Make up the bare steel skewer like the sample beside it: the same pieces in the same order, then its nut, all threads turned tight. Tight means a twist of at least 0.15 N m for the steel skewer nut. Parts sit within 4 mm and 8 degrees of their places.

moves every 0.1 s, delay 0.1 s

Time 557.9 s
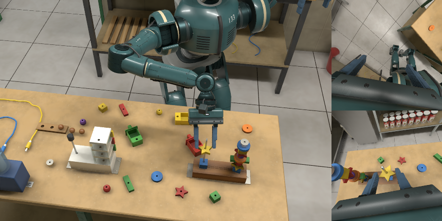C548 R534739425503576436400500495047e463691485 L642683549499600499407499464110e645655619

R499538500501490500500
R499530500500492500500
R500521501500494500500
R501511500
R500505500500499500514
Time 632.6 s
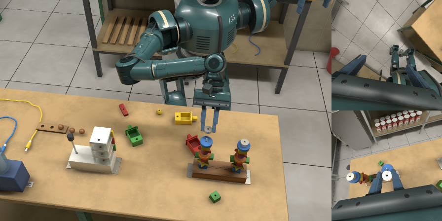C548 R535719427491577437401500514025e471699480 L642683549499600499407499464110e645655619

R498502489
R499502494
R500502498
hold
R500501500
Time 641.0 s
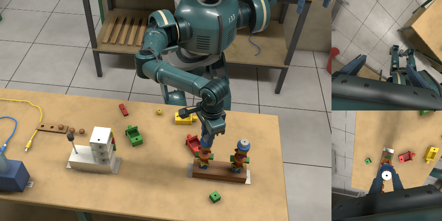C548 R534724425500600500482500598025e487691478 L642683549499600499407499464110e645655619

R500501500500554500500
R500501500500542500500
R500501500500527500500
R500501500500513500500
R500501500500505500500
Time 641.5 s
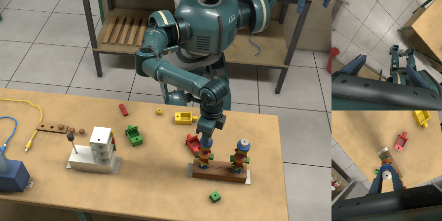C548 R534724425501600500545500589025e487689479 L642683549499600499407499464110e645655619

hold
hold
R500501500500492500511
R500501500500482500500
R500501500501465500500
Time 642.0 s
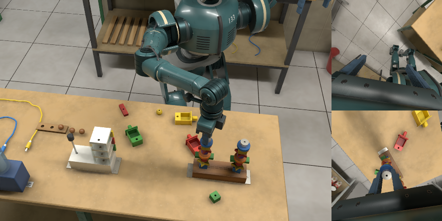C548 R534725425500600500535500594034e487690479 L642683549499600499407499464110e645655619

R500500500501451500500
R500500500500443500500
R500500500500442500500
R500500500500442500500
R500500500500442500500
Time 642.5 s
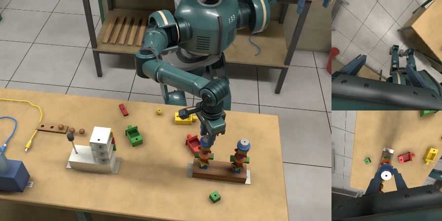C548 R534725425500600500452500588036e487691478 L642683549499600499407499464110e645655619

R500500500501442500500
R500500500501442500500
R500500500500441499500
R500500500500441499500
R500500499500442500500
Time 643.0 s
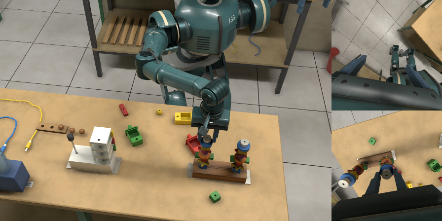C548 R534725425500600500400500493036e487692478 L642683549499600499407499464110e645655619

R500500499500442500500
R500500500501442500500
R500500500501442500500
R501500500501441500500
R500500500500442499500
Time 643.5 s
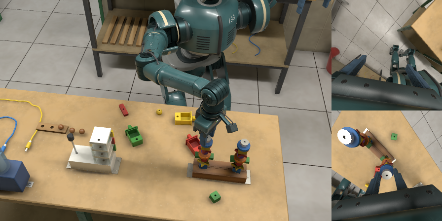C548 R534725425499600500455500410036e488693478 L642683549499600499407499464110e645655619

R500500500500442499500
R499500500500442500500
R500500500501442500500
R500500500501441500500
R500500500500442500500
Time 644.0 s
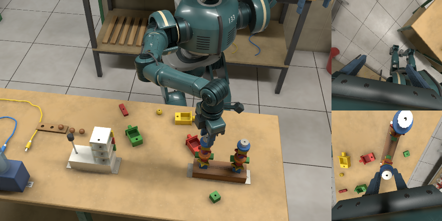C548 R534724425500600500555500416036e488694477 L642683549499600499407499464110e645655619

R500500500500442499500e497499501
R500500500501442499500
R500500500501441500500
R501501500500441500500
R500500500500444500500
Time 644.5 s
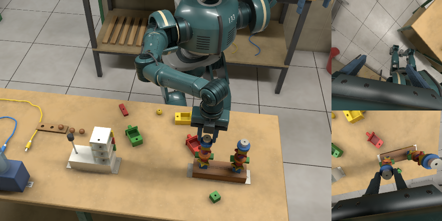C548 R534725425500600500600500505036e487694477 L642683549499600499407499464110e645655619

R500500500500457500500
R500500500500474500464
R500500500500495500500
R500500500500513500500
R500500500500534500500
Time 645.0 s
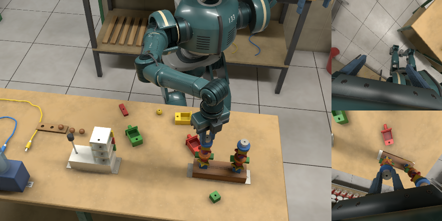C548 R534725425500600500591500541026e487694477 L642683549499600499407499464110e645655619

R500500500500549500500
R500500500500557500500
R500500500500558501500
R500500500500558501500
R500500500499559501500
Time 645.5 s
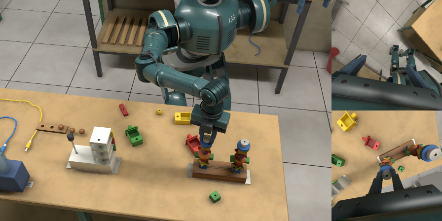C548 R534725425500600500584500446025e487694477 L642683549499600499407499464110e645655619

R499500500499559501500e499496501
R499500500500558501500
R499500500500558500500
R500500500500558500500
R500500500500559501500
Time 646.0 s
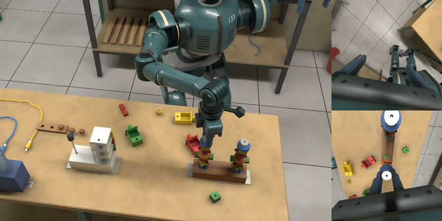C548 R534725424500600500506500400025e487693478 L642683549499600499407499464110e645655619

R500500500500558501500
R500500501499559501500
R499500501499558500500
R499500500500559501500
R500500500500558501500
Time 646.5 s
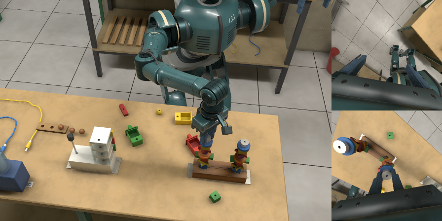C548 R534725425501600500417500445025e487693478 L642683549499600499407499464110e645655619

R500500500500558501500
R500500500499558501500e499495502
R499500500499558501500
R500500500500559501500
R499500500500559501500
